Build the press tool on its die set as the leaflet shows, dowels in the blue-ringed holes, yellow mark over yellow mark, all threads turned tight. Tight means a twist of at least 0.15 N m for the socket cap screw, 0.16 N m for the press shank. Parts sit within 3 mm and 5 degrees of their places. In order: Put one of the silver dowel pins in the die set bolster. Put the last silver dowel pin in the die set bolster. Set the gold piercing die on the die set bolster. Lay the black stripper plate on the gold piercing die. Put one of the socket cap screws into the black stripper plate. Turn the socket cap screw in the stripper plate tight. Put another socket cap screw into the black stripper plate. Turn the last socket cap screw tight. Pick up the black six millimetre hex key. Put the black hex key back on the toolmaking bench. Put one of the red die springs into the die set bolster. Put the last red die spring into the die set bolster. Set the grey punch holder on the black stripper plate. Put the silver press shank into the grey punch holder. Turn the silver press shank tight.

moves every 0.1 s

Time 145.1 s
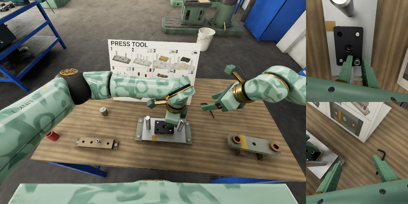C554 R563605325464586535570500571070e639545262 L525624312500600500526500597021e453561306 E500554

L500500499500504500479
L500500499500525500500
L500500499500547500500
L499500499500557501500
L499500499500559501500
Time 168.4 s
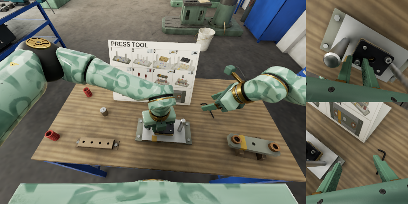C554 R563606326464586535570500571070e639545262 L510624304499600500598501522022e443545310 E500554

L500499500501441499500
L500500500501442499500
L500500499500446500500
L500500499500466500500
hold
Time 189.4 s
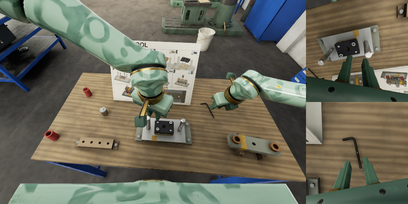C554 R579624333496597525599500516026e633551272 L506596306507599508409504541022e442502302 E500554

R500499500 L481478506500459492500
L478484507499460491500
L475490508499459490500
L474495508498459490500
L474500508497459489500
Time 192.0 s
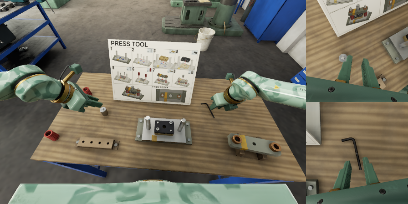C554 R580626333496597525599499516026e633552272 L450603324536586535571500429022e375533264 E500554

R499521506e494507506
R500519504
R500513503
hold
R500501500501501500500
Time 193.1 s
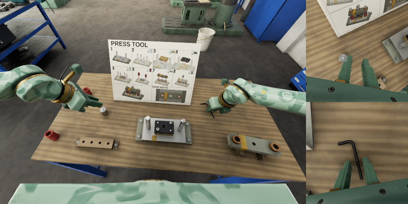C554 R579635336496597526599500515026e630556274 L450604324536586535571500429022e375533264 E500554

hold
R501499499
hold
R500499500
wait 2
R500501500
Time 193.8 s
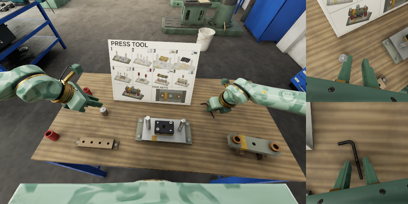C554 R579635336496597526599500514026e630556274 L450604324536586535571500429022e375533264 E500554

R500502500
R500504500
R500504500
R500504500
R500504500
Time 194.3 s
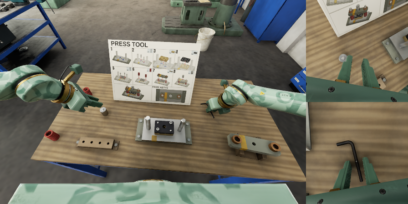C554 R579637336496597526599500514026e630557275 L450604324536586535571500429022e375533264 E500554

R500503500
R500500500
hold
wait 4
R500500499500500500474
hold
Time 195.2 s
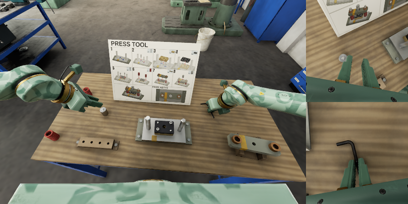C554 R579638336496597525599501515009e630557275 L450604324536586535571500429022e375533264 E500554

hold
hold
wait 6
R500494500 L504496499499500498500
R499486499500499500500 L510491499496499495500
R494474498500497500500 L518484499491499490500
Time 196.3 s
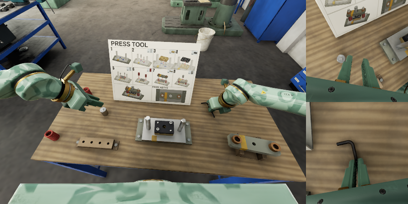C554 R579635336496597525599500515006e630556274 L452602324539586533571495430022e375533265 E500554

R487465496500495501500 L526476499487499484500
R478462493500491501500 L530472498482498479500
R470463491500487502500 L531470497477498476503
R464465489500484503500 L531468497474499475500
R461467487501481504500 L531468497472500475500
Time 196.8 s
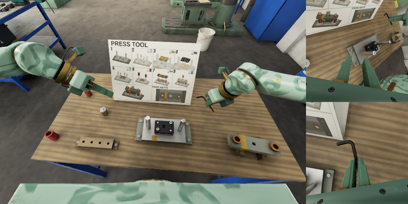C554 R566615332488596525594503534006e631549276 L468587323570572505561445443025e378533271 E500554

R459468487502479504500 L532469496470501477500
R458468487502478504500 L533469495470502479500
R457469486503477504500 L535472494472504481500
R457470486504477505500e491489514 L535477492476505484500
R457470486505478505500 L533486491482503489500
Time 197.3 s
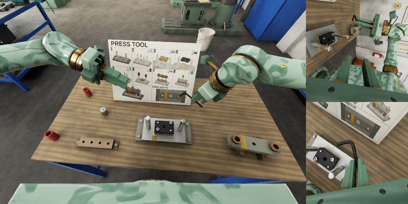C554 R544598324471593522571506570006e626544283 L486571320590534472530406482025e388540284 E500554

R457469485505479505500 L529494490489502494500e515507515
R457469485505480505500 L520499492495501497500e510502510
R457469486506482505500 L511501496e506503505
R458470486505485504500 L504502498e502503501
R462472487504488504500 L500501499500500500500
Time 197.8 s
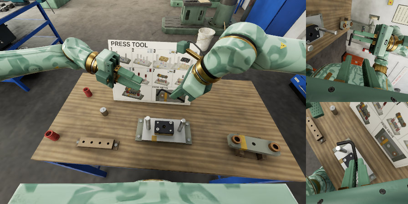C554 R521582316457588518542502591006e615539294 L496570318591526467524403491025e392543289 E500554

R472479490503492503500 L500500499
R483486494502495502500
R492493497
hold
hold
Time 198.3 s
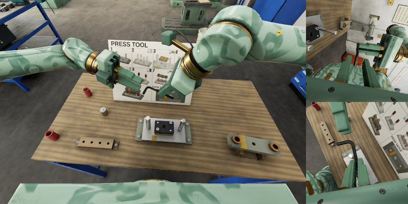C554 R512575313453587517534500594006e610536298 L496570318591526467524403491025e393543289 E500554

hold
L504501499
L509502498500500499500
L516504495
L520506493
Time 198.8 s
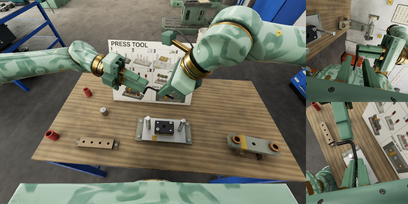C554 R512575313453587517534500594006e610536298 L501572316591525467524403491025e395544291 E500554

L518505494
L513503495
L507501497
hold
L500500499
L500500499500500500475
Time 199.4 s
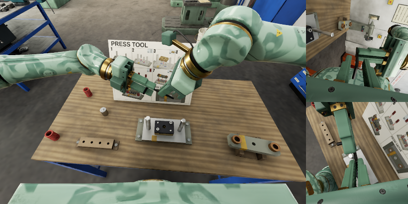C554 R512575313453587517534500594006e610536298 L506573315591525467524403491025e397545293 E500554

hold
hold
hold
hold
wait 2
R500499500500500500518
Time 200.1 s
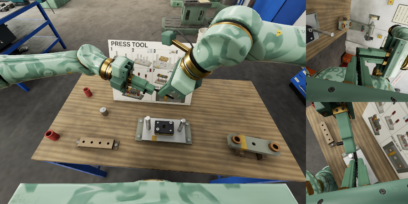C554 R512575313453587517534500594006e610536298 L506573315591526467524403491006e397545293 E500554

hold
R501497499
R506490497
R511484496
R519482496500501500500 L501500499501500500500
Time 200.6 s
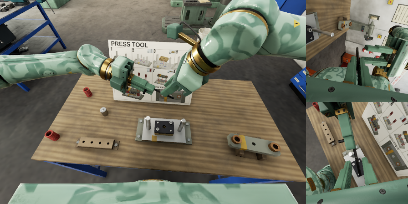C554 R516570312453587517534500594024e612534296 L506573315591525467524403491006e398545293 E500554

R528484499500503500500 L503502499503500502500
R535496502499506500500 L509507498510503506500
R539509506499508499500 L515512497517506511500
R540519509500510499500 L518515496524509516500
R539524509500511499500 L518516496530512520500e533450518
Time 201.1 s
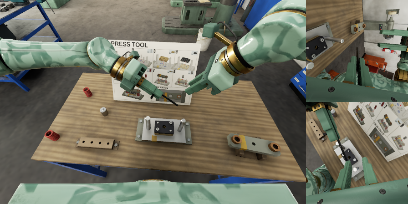C554 R535573315456587524548500588024e627535283 L513579313580552469539417460006e404537298 E500554

R537526510500512500500 L516516497531516523500
R536526510500512500500 L514515498530518524500
R536527510500512499500 L513514499528520524500
R536527510500511500500 L512513498525523525500
R535527510501509500500 L512515498522524527500
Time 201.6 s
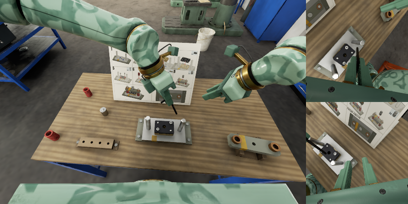C554 R553587321461587531564501577024e637541267 L520587312541590483540465415006e434509304 E500554

R533524509501508500500 L512517499519524527500
R525517506500505500500 L510520499514521523500
R515510503500503500500 L508522499510516518500
R506504502 L504522499506510510500
R501501500 L501520499502504504500
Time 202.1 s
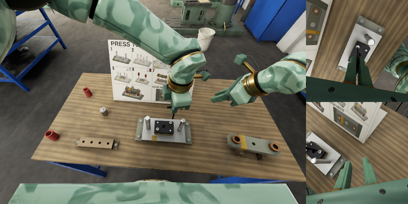C554 R565595324464586535571501571024e640543259 L525598312501600499515499401006e465504300 E500554

L500514499500501501500
L500509499
hold
hold
hold
hold
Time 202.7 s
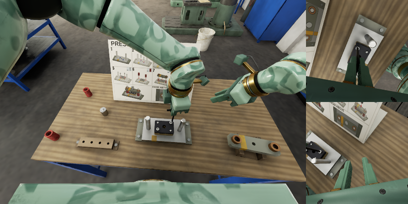C554 R565595324464586535571500571024e640543259 L525603312500600499514499401006e467507301 E500554

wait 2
L499500499
L498501498
L498502498
L498503498
L498504499
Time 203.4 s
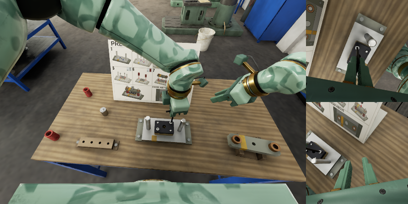C554 R565595324464586535571500571024e640543259 L524604311500600499514499401006e466507301 E500554

L498504499
L498504499
L498504499
L498504499
L500499500
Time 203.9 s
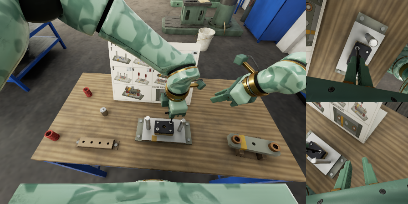C554 R564595324464586535571500571024e640543259 L524606311501600500514499401006e466508302 E500554

L500497500
hold
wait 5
L500501499
hold
L500501499
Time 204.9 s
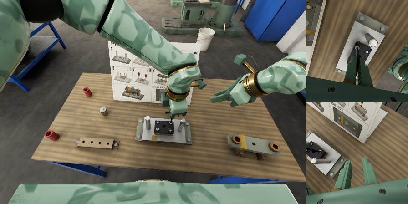C554 R565595324464586535571500571024e640543259 L524606311500600499514499401006e467508301 E500554

L500501499
L500501500
L500501500
L499501500
hold
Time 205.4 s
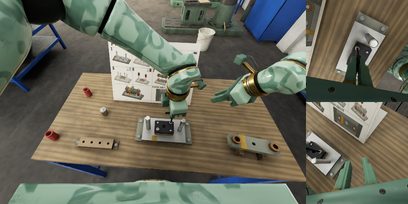C554 R565595324464586535571500571024e640543259 L524607311500600499514499401006e467509302 E500554

L499501499
hold
hold
L499501499500503500500
L499501499500507500500
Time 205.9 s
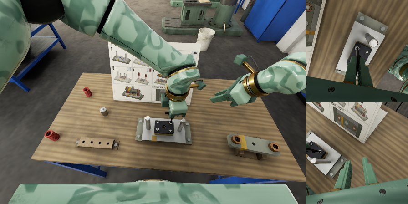C554 R565595324464586535571500571024e640543259 L524607311501600500512500401006e466509302 E500554

L499501500500509500500
L500501500499509501500
L500501499500509501500
L499501500500510500500
L500500500499498500500
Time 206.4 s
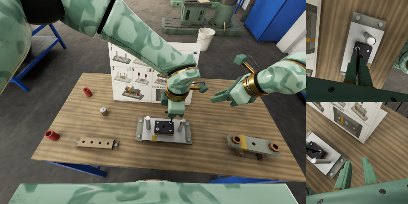C554 R565595324464586535571500571024e640543259 L524607312500600500496500400006e466509302 E500554

hold
L500500499500498500500
hold
hold
L500499499500498500500
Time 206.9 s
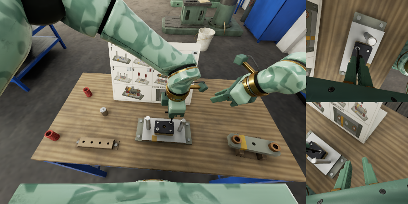C554 R565595324464586535571500571024e640543259 L524607312500600500501500400006e466509302 E500554

L500498499500496500500e495502502
L499495499500495500500e494503503
L498491499499493500500e491499502
L492487495499487500500
L485485491500481500500
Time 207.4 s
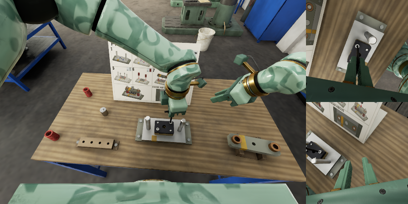C554 R565595324464586535571500571024e640543259 L522603311500600499516499401006e463508302 E500554

L480489487500473501500
L477496485500468501500
L478504486500471501500
L482509489499477501500
L488509493499486500500
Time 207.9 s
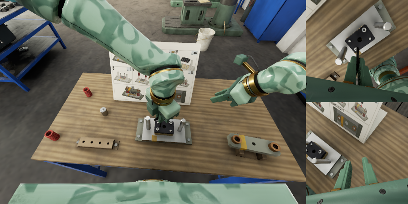C554 R565595324464586535571500571024e640543259 L511603304499600499562499422006e456502301 E500554

L495507497500494500500
L499504499
hold
hold
hold
L499500499
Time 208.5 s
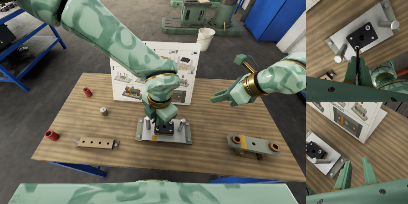C554 R565595324464586535571500571024e640543259 L510605303499600499566499425006e456503301 E500554

L499501500
L499503500
L499504499
L499504498500501500500
L499504498
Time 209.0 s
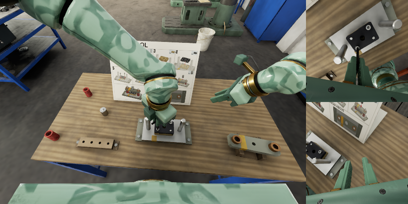C554 R565595324464586535571500571024e640543259 L510607303500600499565500424006e456504302 E500554

L499504499
L499505499
L500500500
hold
hold
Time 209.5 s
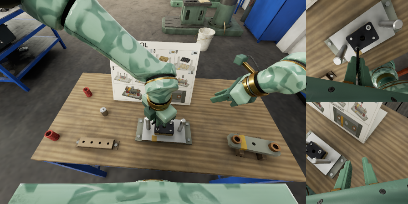C554 R565595324464586535571501571024e640543259 L510607303499600498565499424006e456504302 E500554

L499500499
hold
L499500499500500500500
L499500499499501500500
L499500499499505500500
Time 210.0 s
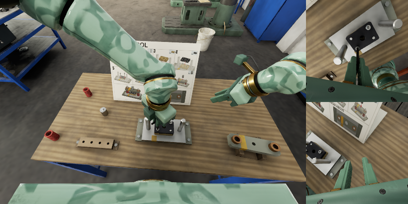C554 R565595324464586535571500571024e640543259 L510607303500600499564499423006e456504302 E500554

L499500499500508501500
L499501499500509501500
L499501499499509501500
L498501499499509500500
L500500500500500500500
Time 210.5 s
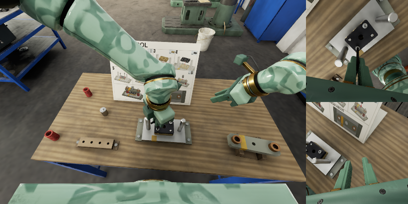C554 R565595324464586535571500571024e640543259 L509607303499600499553500415006e455504302 E500554

hold
hold
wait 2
R499499499
R495495498500499500500 L500499500500498500500
R490490497500498500500 L500499500500496500500
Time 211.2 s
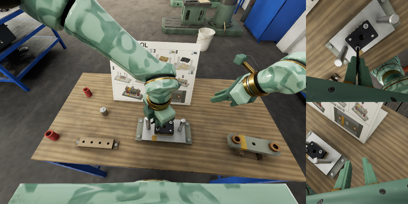C554 R564594324464586535570500571024e640543259 L510607303499600499556500417006e456504302 E500554

R481482494500496500500 L500495499500495499500
R472474491500494500500 L499490499500494497500
R468468489500491499500 L500482501497493492500
R467466488499489499503 L500476503493492485500
R465465487499488500500 L499475505488489477500
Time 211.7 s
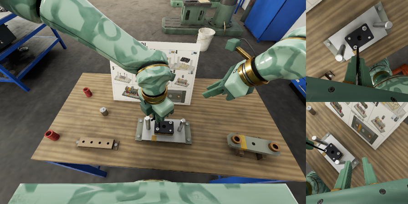C554 R549580319460587529560500580027e635540270 L510599304512599495565488425006e444503302 E500554

R464466487500488500500 L500475507484487471500
R463467488500488500500 L500475506482486469500
R463468488499488501500 L499476507480486469500
R462473489500489501500e474482529 L498476509478488469500
R462482491500491501500 L497476510477489469500
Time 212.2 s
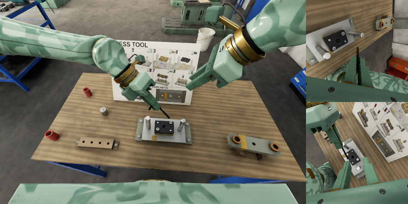C554 R530563312455587520540500592027e623532286 L509586308566571474557431456006e408527299 E500554

R467495495500494501500 L495474510477490471500
R474507499500496501500 L494473511478492474500
R484510500 L495478510484495480500
R493508501 L496485506490497487500
R498505500 L499492502495499494500
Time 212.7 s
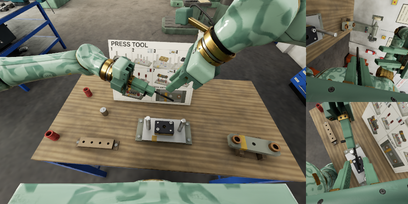C554 R518564311453587517534501594027e614532295 L506574313590530468528405488006e397548292 E500554

L500497500498500498500
hold
L500500500
R500500500
R498502500
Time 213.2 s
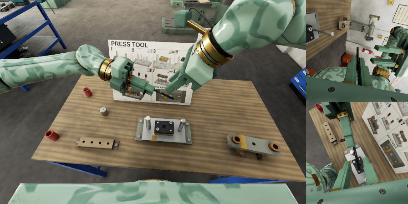C554 R517565311453587517534501594027e614532295 L506573314591526467524403491006e397549292 E500554

R496505500500499500500
R494509500
R492513501500499500500
R491515501
R491515502
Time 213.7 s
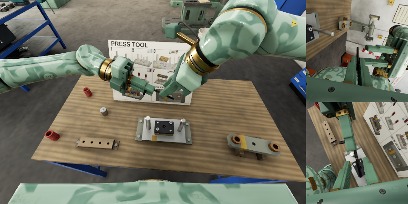C554 R513572312453587516533501594027e611535297 L506573314591526467524403491006e397549292 E500554

R493512502
R496508501
R498504500
hold
hold
R501499499500500500473
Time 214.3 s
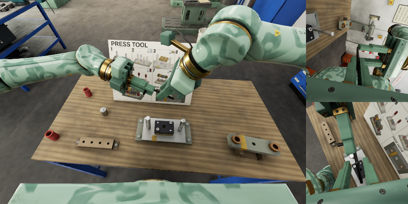C554 R511575312453587516533501594027e609538298 L506573314591526467524403491006e397549292 E500554

hold
hold
hold
hold
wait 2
L500500500500500500518
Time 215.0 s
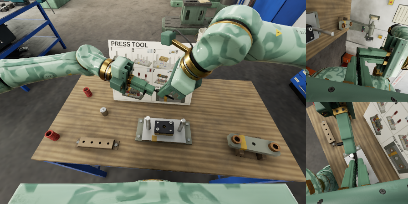C554 R512575312453587516533501594006e609537298 L506573314591526467524403491007e397549292 E500554

L499499500
L496498501
L488496504501500500500
L478496507503499501500
R501501500 L467499509508498505500
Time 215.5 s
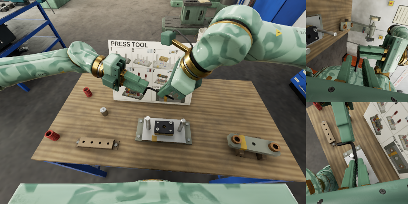C554 R512575312453587516533501594006e609537298 L498572316591529469526404488024e394547289 E500554

R503503501500501499500 L460503511515497509500
R512509503499503499500 L458511510523496513500
R523516507498506498500 L459517508528496518500
R534523510497510497500 L460520507531497522500
R540527511495514497500 L461522506532499525500e484477476
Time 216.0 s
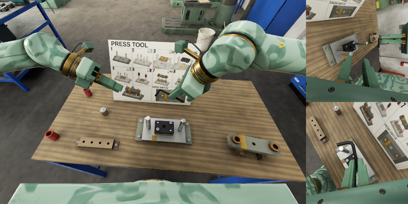C554 R523584316457589518544503590006e616541293 L475581321576565498555433450024e381537276 E500554

R542529512495517496500 L460523505531501527500e487480478
R543529513495519495500 L458523505529501528500e490486480
R543528514495520495500 L458521505524502526500
R543528513495522495500 L461519505519502523500
R543529513495523495500 L470515503513501517500
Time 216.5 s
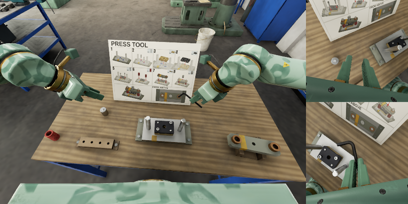C554 R547600324472594521575507566006e627545282 L454592324541585532571492430024e375531264 E500554

R543530513496523495500 L481509501507501510500
R543530513497523495500 L491504501503501505500
R542530513498522495500 L497501500
R540531512499520496500
R537532511499517497500
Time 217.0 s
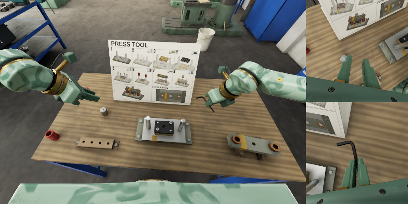C554 R568616331488596524594503533006e631550275 L450594324536586535571500429024e374532262 E500554

R531532511500514497500
R525532510501511497500
R516527506501507498500
R508521503501504500500e497506502
R502515502
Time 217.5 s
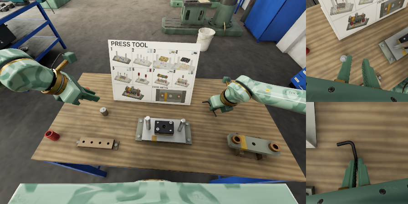C554 R580633335496597525599500515006e631555273 L450594324536587535571500429024e374532262 E500554

R500511502500500500500
R499510501
R499509500
R499506500
R500503500
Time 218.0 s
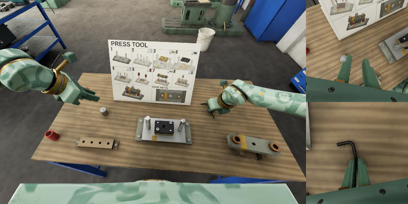C554 R579637336496597525599500515006e630558275 L450594324536587535571500429024e374532262 E500554

R500501500
hold
hold
L495503503500499500500
R500500500500500500518 L489506508500497501500
R500499500 L479510516500494501500
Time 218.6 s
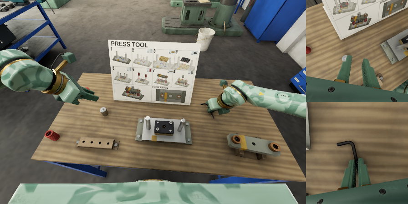C554 R579638336496597525599500515020e629558275 L448595326534587536572500431024e374532262 E500554

R499497499 L470514523499491500533
R500489499501499500500 L464515527499488500500
R500480499501497501500 L461516529500485501500
R501471495502491502500 L461516529500483501500e502501505
R502465491504484503500 L462517529500483501500
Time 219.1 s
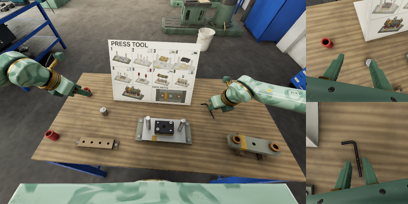C554 R580629335493596527598501522024e633554272 L428604340525588542587499450057e374535262 E500554

R503462487508476505500 L465519530501484500500
R504461483510471507500 L467522529502485500500
R504463481511472506500 L474525528502488501500
R504467482511476505500 L482526525501491500500
R503476487507483504500 L491521518501495500500
